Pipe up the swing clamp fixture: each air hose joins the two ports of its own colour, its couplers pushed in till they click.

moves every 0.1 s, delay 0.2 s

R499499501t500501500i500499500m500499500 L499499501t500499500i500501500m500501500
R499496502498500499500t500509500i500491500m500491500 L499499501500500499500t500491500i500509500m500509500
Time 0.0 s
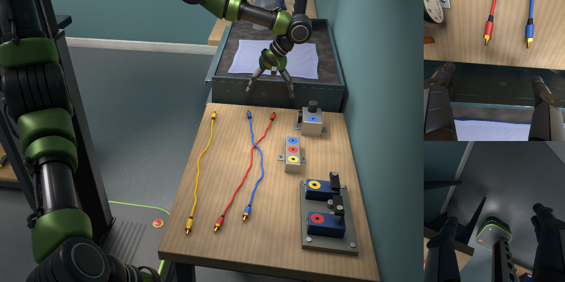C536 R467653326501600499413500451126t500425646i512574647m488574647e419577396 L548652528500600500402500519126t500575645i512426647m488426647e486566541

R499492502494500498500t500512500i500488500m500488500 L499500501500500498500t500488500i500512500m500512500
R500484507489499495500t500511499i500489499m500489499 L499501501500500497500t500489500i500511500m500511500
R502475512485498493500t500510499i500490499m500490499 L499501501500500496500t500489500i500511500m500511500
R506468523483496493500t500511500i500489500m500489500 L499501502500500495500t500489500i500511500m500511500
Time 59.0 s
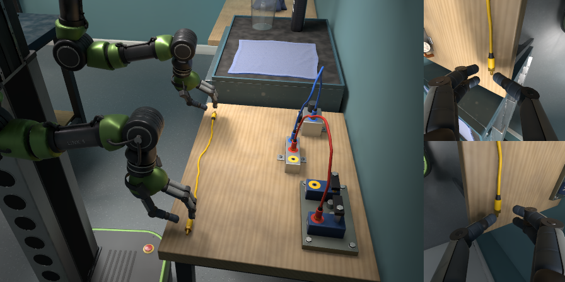C536 R475658395550585485586449500027t500495644i512540647m488540647e377607409 L493658515553585503417551522023t500506644i512465647m488467647e393609520

hold
hold
R499500500
hold
hold
Lt500486492i500484500m500482500
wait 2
Lt500496497m500494499
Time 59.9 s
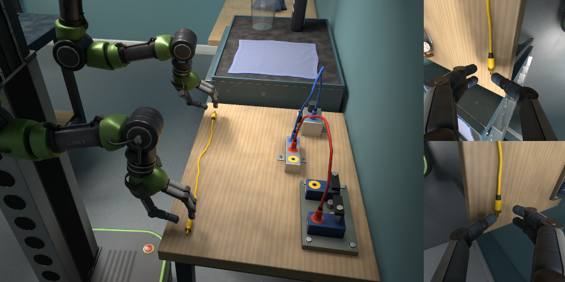C536 R475659395550585485586449500027t500495644i512540647m488540647e377607409 L492658515553585503417551522024t500499641i512458647m488459648e393609520

hold
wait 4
Rt500513492i500511500m500511500
hold
hold
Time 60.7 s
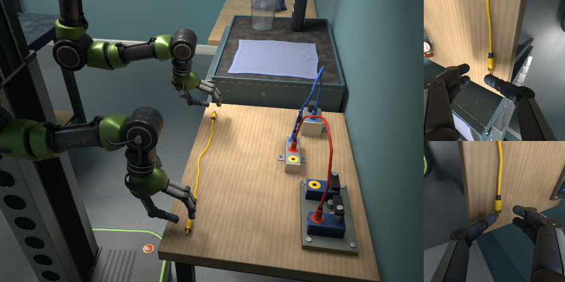C536 R475659395550585485586449500027t500495644i512540647m488540647e377607409 L492658515553585503417551522026t500492636i512450647m488449647e393609520

hold
hold
hold
hold
hold
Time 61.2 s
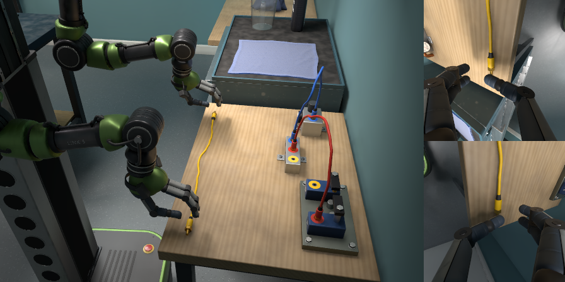C536 R475659395550585485586449500025t500508636i512550647m488551647e377607409 L492658515553585503417551522026t500492636i512450647m488449647e393609520

hold
R501505503500502502500 L500506496500499502500
R503511506501504504500 L501512492499499504500
R504517508502506506500 L502519489499497506500
R503520508502507507500 L503522490499497507500
R502520506502505506500 L501522493500497507500
R500518503501503505500 L500519496500499506500
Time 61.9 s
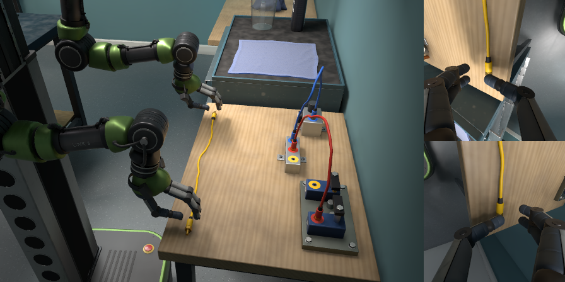C536 R476661396547587483588452497025t500508636i512550647m488551647e379608408 L493661513550587503415548520026t500492636i512450647m488449647e395609520

R500512501
R499506501500500502500 L499505500
L499501500
Rt500499501 Lt500501501
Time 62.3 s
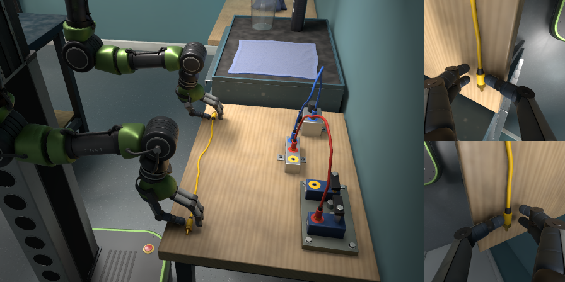C536 R477668397540590483590458492025t500508636i512550647m488551647e384609408 L493668511543590505411542518025t500492636i512450647m488449647e399610520

R499500500t500498501 Lt500502502
Rt500497502 Lt500503503
Rt500495503 Lt500504503i500519500m500518500
Lt500505504i500525500m500525500
Rt500494504 Lt500506504i500522500m500523500
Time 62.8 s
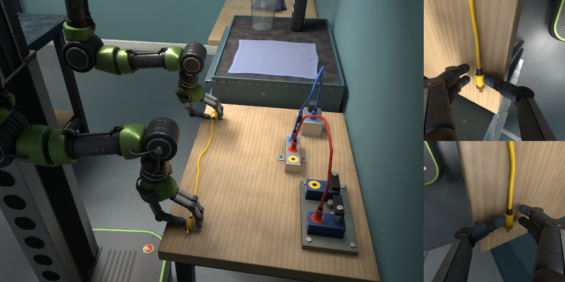C536 R477668398540590483591459492024t500509635i512550647m488551647e384609408 L493668511543590504411542518025t500491635i512450647m488449647e400610519

Rt500494504 Lt500507504m500514500
Li500517498m500517498
Rt500494504 Lt500504501i500521496m500521495
Lt500502500i500519496
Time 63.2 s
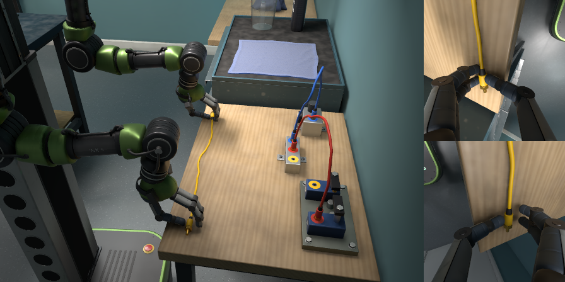C536 R477668398540590483591458492025t500508636i512550647m488551647e384609408 L493668511544590504411542518008t500493637i512468648m488469648e400610519

Lt500498499i500516497m500517496
Lt500494498m500515496
Rt500495504 Lt500490496i500514497
hold
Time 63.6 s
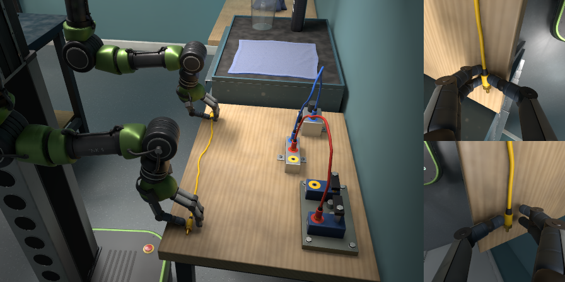C536 R477668398540590483591458492025t500508636i512550647m488551647e384609408 L494667511544590504412543518006t500497637i512473648m488474648e400610519

hold
hold
Rt500496503i500491500m500490500
Rt500499500i500475500m500475500
Ri500476500m500476500
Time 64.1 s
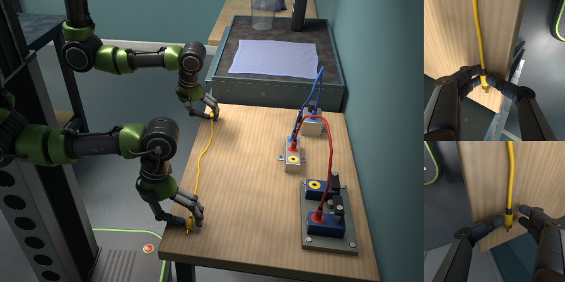C536 R477668398540590483591458492025t500508636i512550647m488551647e384609408 L493667511544590504412543518005t500494637i512471648m488472648e399610519

Rt500498500
Ri500484499m500485499
Ri500478497m500481497
Rt500502499i500478496m500481496
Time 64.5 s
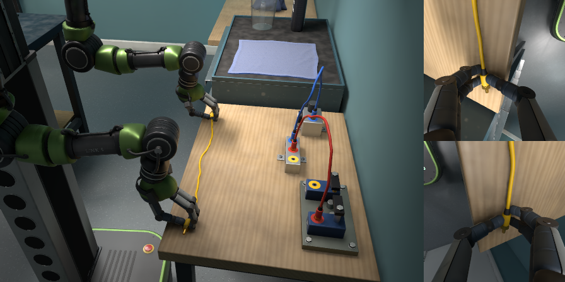C536 R477668398540590483590458492008t500507636i512533647m488531647e384609408 L493667511544590504412543518005t500494637i512471648m488472648e399610519

Rt500505498i500480496
Rt500508497i500483497
Rt500512495m500485496
hold
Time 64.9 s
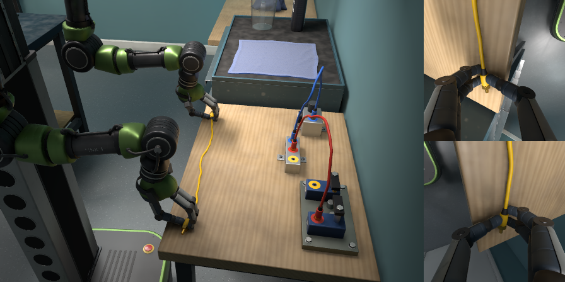C536 R477667398541590483590457492006t500505637i512529648m488527648e384609408 L493667511544590504412543518005t500494637i512471648m488472648e399610519

hold
hold
R499498500502501499500t500492506i500489497m500490497 L498499500498499499500t500509506i500509497m500509497
R500492500504502495500t500505498i500477492m500477492 L499493500495499496500t500496499i500522493m500522493
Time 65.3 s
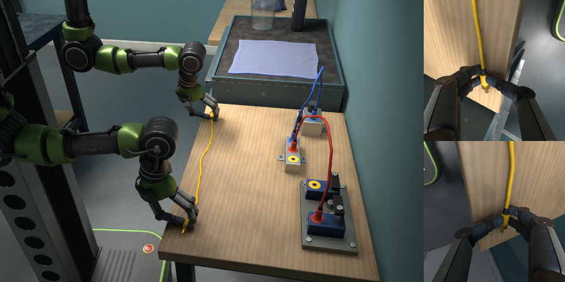C536 R477667398541590483590457492005t500507638i512530649m488528648e384609408 L493667511544590504412543518005t500494637i512471648m488472648e399610519

R501483500507503491500t500517487i500465486m500466486 L501486498491498492500t500484488i500532487m500533486
R502476501509504487500t500524480i500463484m500463484 L502480496487498489500t500477482i500534485m500536484
R504471501510505485500m500465484 L505475492484498486500t500475480i500533485
R506471502511506483500i500466485 L507475489483498485500t500476481
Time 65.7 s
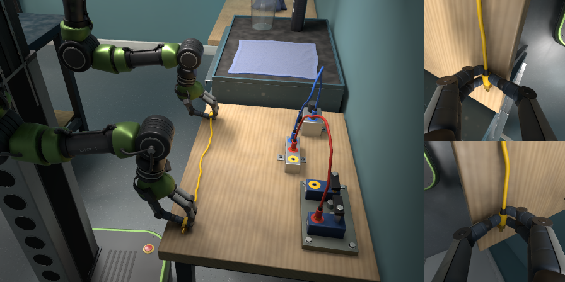C536 R477664398546588487587452488005t500503640i512526647m488525647e381608409 L494665511549587499414549514005t500498640i512476647m488475647e397610519

R510472502512507483500 L510477486482498485500
R513474502513507483500 L512480484481498485500t500477482
R517476501513507483500 L514483482480498486500
R519479501513506483500 L515485481480498486500
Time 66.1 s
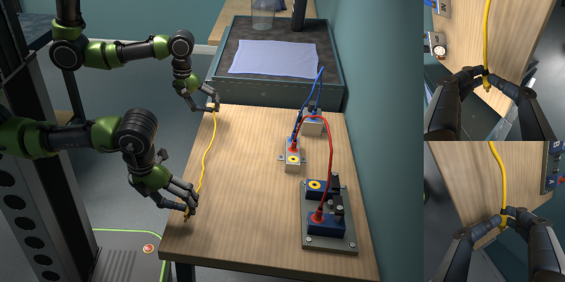C536 R480655399561579493575439475004t500504639i512526647m488526647e375606412 L497657507562577484423563501004t500497639i512476647m488475647e390608518

R522482502514506483500 L515487480480498486500
R524485502514506483500 L516489479480498487500
R527488502515506483500 L516491478479497488500
R529490502515506484500 L516492478479497488500
